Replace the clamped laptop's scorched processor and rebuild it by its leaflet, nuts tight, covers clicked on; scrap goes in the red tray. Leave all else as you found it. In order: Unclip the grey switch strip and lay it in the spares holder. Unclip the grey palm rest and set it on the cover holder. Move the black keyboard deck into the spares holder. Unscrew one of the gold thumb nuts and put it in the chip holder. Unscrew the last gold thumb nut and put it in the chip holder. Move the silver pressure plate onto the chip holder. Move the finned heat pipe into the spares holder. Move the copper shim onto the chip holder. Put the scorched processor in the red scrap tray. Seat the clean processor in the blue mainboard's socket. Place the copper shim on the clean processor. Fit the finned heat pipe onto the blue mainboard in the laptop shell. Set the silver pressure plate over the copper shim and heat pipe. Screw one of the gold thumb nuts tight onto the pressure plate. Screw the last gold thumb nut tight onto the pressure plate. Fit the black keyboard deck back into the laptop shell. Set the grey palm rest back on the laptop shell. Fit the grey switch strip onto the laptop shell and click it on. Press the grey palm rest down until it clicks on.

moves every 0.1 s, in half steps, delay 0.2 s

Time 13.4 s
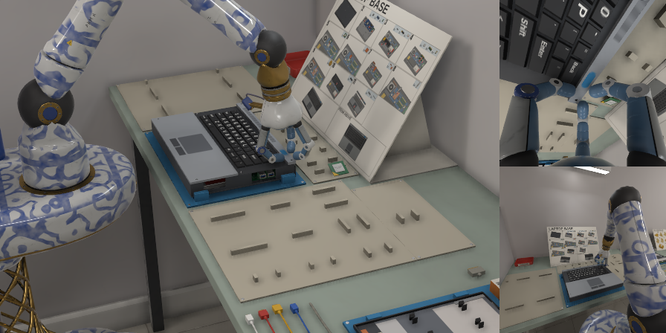C527 R509696643518598506593481531022t500480632i516509631m484509631e432593656

R500500500t500502499
hold
Rt500501500
Rt500498501i503502501m497502501
Rt500496501i506504502m494503502
Rt500495501i507504502m493504502
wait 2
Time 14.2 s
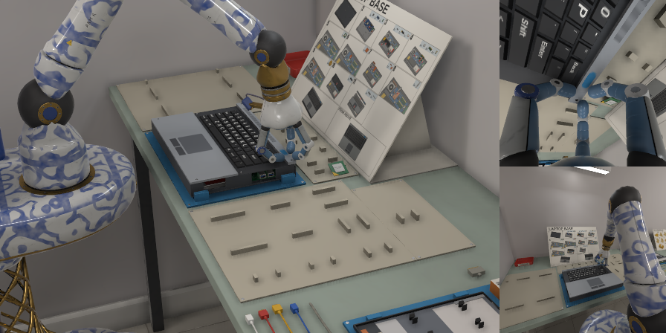C527 R509696643518598506593481531022t500480632i516509632m484509632e432593655

Rm498501500
hold
hold
hold
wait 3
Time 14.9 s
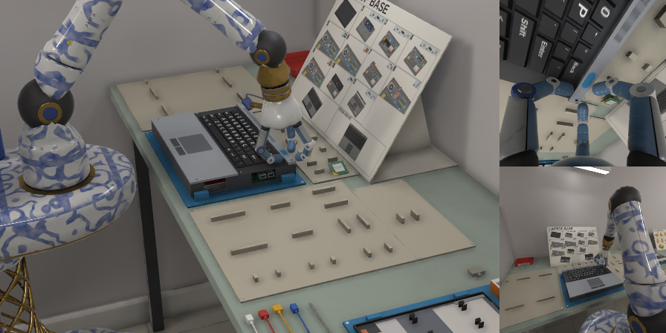C527 R509696643518598506593481531032t500476632i521512633m479512633e432593655

hold
R500490500496500512500
R500480500492500521500
R502480501490500524500
R500482500492500521500
R501490498496500513500
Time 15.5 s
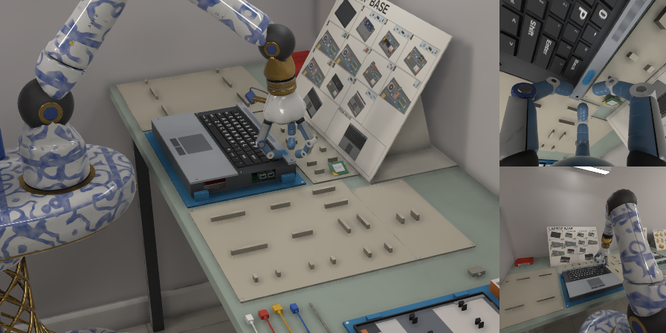C527 R509694643508600503594492532032t500476633i521512633m479512633e434595657

hold
hold
hold
hold
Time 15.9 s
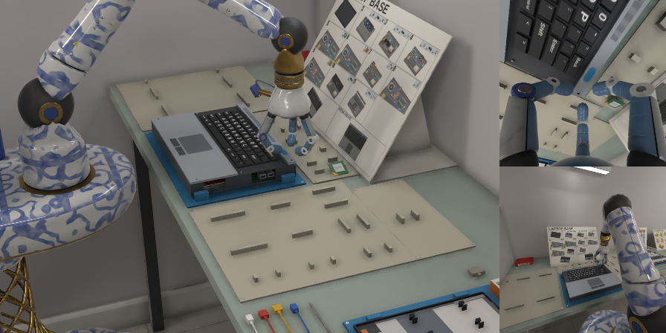C527 R509692642500600500595500532032t500476633i521512633m479512633e437598659

R502508501
R504518502
R504522500
R503520499
R500514500
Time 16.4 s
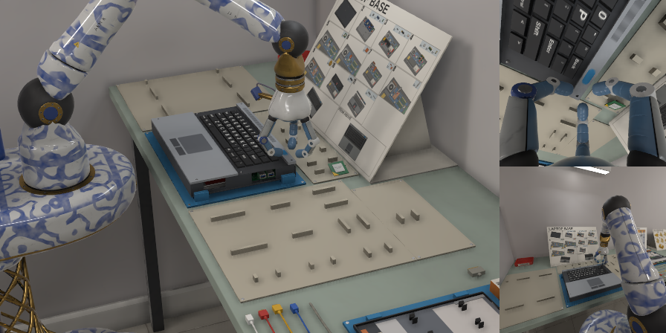C527 R509695643500600500595500532032t500476633i521512633m479512633e438599659

R500510500
R500506500
hold
hold
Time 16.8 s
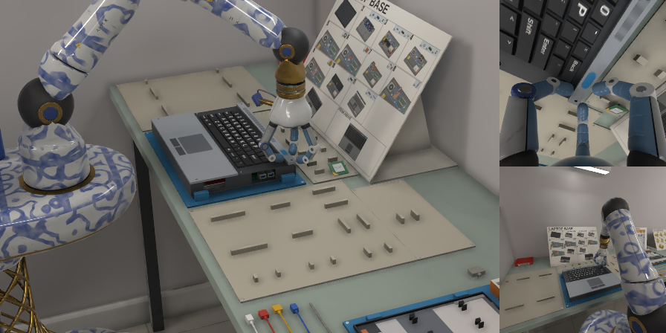C527 R510698643500600500595500532032t500476633i521512633m479512633e439600659

hold
Rt500505500i495497500m504498500
hold
Rt500505500m504497500
Rt500500499i499499498m501499499
Rt500501498i497498497m502498498
